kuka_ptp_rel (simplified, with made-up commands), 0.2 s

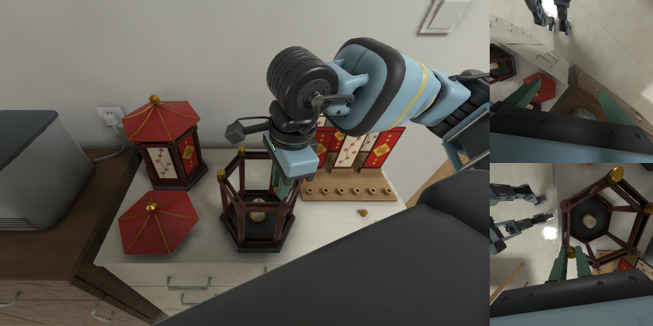R joints 98 50 -73 132 -82 102 0, 324 -196 245, 0 0 -100, 99 -14 0, 17. L joints 124 56 -75 132 -56 105 -97, 270 226 371, 0 0 -100, 0 100 0, 110. Torso joints 501. Base. Head -23 46. Camera 110 -31 578, 64 -27 -72, -39 -92 0

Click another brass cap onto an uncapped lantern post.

R: PTP_REL {A1 2.79, A2 -8.67, A3 -2.66, A4 -4.62, A5 0.08, A6 -0.85, A7 4.26}
R: GRIP(0.0)
